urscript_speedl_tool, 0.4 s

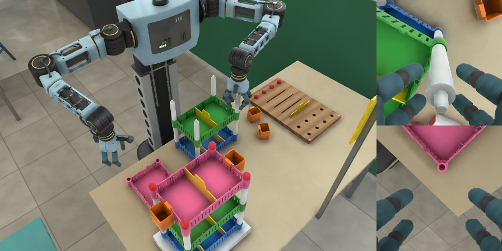R -318 934 719, 0 99 11, -9 11 -99, 54, tips 19 -33 131, 19 37 131, -19 37 131, -19 -37 131. L 156 910 950, 1 100 -3, 94 -2 -35, 32, tips 18 24 131, 19 -24 131, -19 -22 130, -19 22 130. Base. Camera 1144, -4 74 68, 100 5 0

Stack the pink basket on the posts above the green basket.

speedl(in_tool([0.172, 0.128, 0.160, 0.14, 0.15, 1.23]), a=5) # right
rq_move(189) # right
set_thumb([0.000, 0.021, 0.000]) # right
set_index([0.000, -0.021, 0.000]) # right
set_middle([0.000, -0.021, 0.000]) # right
set_ring([0.000, 0.021, 0.000]) # right
speedl(in_tool([0.045, 0.008, -0.251, -0.01, -0.01, -0.14]), a=5) # left
rq_move(181) # left
set_thumb([0.000, 0.000, 0.000]) # left
set_index([0.000, 0.000, 0.000]) # left
set_middle([0.000, -0.002, 0.002]) # left
set_ring([0.000, 0.000, 0.000]) # left
set_base([0.000, 0.000, 0.000])
